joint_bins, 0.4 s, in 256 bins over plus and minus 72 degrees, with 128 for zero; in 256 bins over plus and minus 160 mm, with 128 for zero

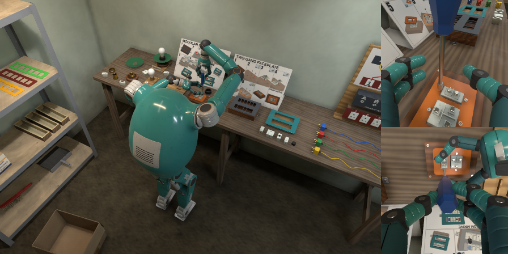R joints 112 32 -66 77 98 -99 -23, 498 24 1042, -1 3 -100, -7 100 3, 14, tips 0 -15 145, 12 17 146, -12 15 146. L joints 34 34 -17 113 75 -51 56, 492 31 914, 37 -87 -33, -92 -39 -1, 50, tips 0 34 145, 12 -33 147, -12 -33 147. Torso joints 450. Base. Camera -874 -666 2171, 59 34 -73, 50 -87 0

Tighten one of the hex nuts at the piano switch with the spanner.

128 126 130 125 126 125 41 1 128 128 128 128 128 128 128 128 128 128 128 128 129 128 128 129 102 128 128 128 128 128 128 128 128 128 127 128 128 128
